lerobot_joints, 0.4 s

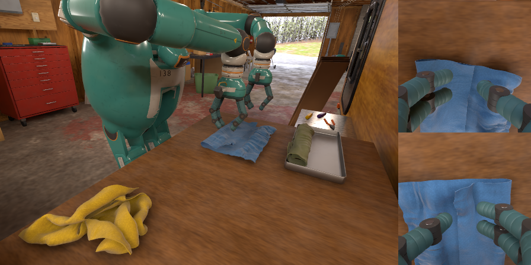R joints 86 43 -78 105 85 -82 -99, 407 -63 890, -1 0 -100, -100 1 1, 26, tips 0 -22 145, 12 21 147, -12 21 147. L joints 83 64 -81 113 -93 76 67, 416 193 890, 0 -1 -100, 100 -1 0, 26, tips 0 22 145, 12 -21 147, -12 -21 147. Torso joints 481. Base. Camera 653 -637 1138, -47 78 -41, 85 53 3
{"right_j1.pos": 86.4, "right_j2.pos": 42.7, "right_j3.pos": -78.5, "right_j4.pos": 105.3, "right_j5.pos": 84.9, "right_j6.pos": -82.2, "right_j7.pos": -98.9, "right_grip.pos": 20, "right_thumb_x.pos": 0.0, "right_thumb_y.pos": -22.1, "right_thumb_z.pos": 145.5, "right_index_x.pos": 11.5, "right_index_y.pos": 20.8, "right_index_z.pos": 146.8, "right_middle_x.pos": -11.5, "right_middle_y.pos": 20.9, "right_middle_z.pos": 146.9, "left_j1.pos": 83.5, "left_j2.pos": 63.8, "left_j3.pos": -81.3, "left_j4.pos": 112.6, "left_j5.pos": -93.4, "left_j6.pos": 75.8, "left_j7.pos": 66.5, "left_grip.pos": 20, "left_thumb_x.pos": 0.0, "left_thumb_y.pos": 22.1, "left_thumb_z.pos": 145.3, "left_index_x.pos": 11.5, "left_index_y.pos": -20.7, "left_index_z.pos": 146.6, "left_middle_x.pos": -11.5, "left_middle_y.pos": -20.9, "left_middle_z.pos": 146.6, "t1.pos": 481.5, "forward.pos": 0.0, "left.pos": 0.0, "turn_left.pos": 0.0}

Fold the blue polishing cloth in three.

{"right_j1.pos": 86.2, "right_j2.pos": 42.2, "right_j3.pos": -78.4, "right_j4.pos": 102.2, "right_j5.pos": 84.9, "right_j6.pos": -82.0, "right_j7.pos": -101.6, "right_grip.pos": 20, "right_thumb_x.pos": 0.0, "right_thumb_y.pos": -22.1, "right_thumb_z.pos": 145.4, "right_index_x.pos": 11.5, "right_index_y.pos": 20.5, "right_index_z.pos": 146.7, "right_middle_x.pos": -11.5, "right_middle_y.pos": 21.4, "right_middle_z.pos": 146.9, "left_j1.pos": 83.5, "left_j2.pos": 62.2, "left_j3.pos": -81.2, "left_j4.pos": 109.8, "left_j5.pos": -93.3, "left_j6.pos": 75.8, "left_j7.pos": 65.3, "left_grip.pos": 21, "left_thumb_x.pos": 0.0, "left_thumb_y.pos": 21.8, "left_thumb_z.pos": 145.3, "left_index_x.pos": 11.5, "left_index_y.pos": -20.3, "left_index_z.pos": 146.4, "left_middle_x.pos": -11.5, "left_middle_y.pos": -20.7, "left_middle_z.pos": 146.4, "t1.pos": 481.5, "forward.pos": 0.0, "left.pos": 0.0, "turn_left.pos": 0.0}
